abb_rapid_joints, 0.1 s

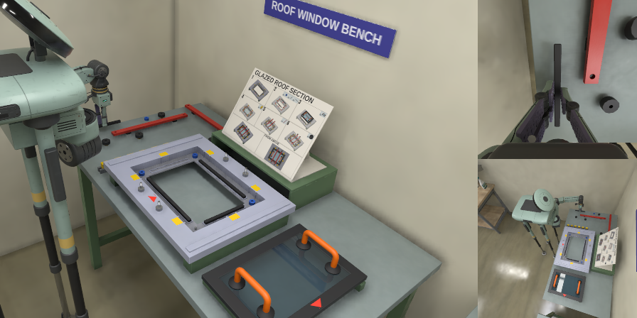R joints -111 94 83 103 -96 -96 8, 482 430 51, 0 1 -100, 0 -100 -1, 10. Torso joints 605. Base. Camera -146 -1204 953, 57 63 -53, 78 -62 8
MoveAbsJ [-110.9,94.3,82.8,102.9,-95.6,-95.8,7.7], vmax, fine, tool0;
g_MoveTo 10.5;
Set_torso [605.1];
Set_base [0.0,0.0,0.0];

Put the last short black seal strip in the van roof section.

MoveAbsJ [-111.1,96.6,80.4,108.5,-99.2,-96.8,1.7], vmax, fine, tool0;
g_MoveTo 5.7;
